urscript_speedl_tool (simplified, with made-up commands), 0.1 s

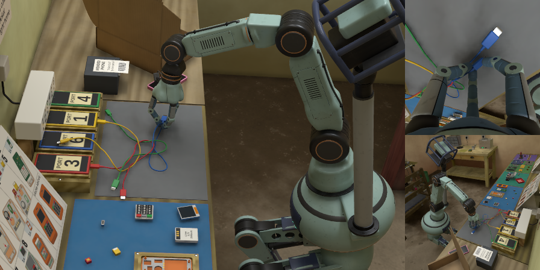R -11 1198 1606, -9 99 -12, 100 8 -6, 15, tips 0 -10 146, 26 14 146, -7 4 146. Base. Camera 1227, 6 61 79, 100 -9 0

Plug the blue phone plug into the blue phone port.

speedl(in_tool([-0.043, -0.041, -0.044, 0.01, -0.05, -0.76]), a=5)
rq_move(254)
set_thumb([0.000, 0.000, 0.000])
set_index([0.000, 0.000, 0.000])
set_middle([0.000, 0.000, 0.000])
set_base([0.000, 0.000, 0.00])
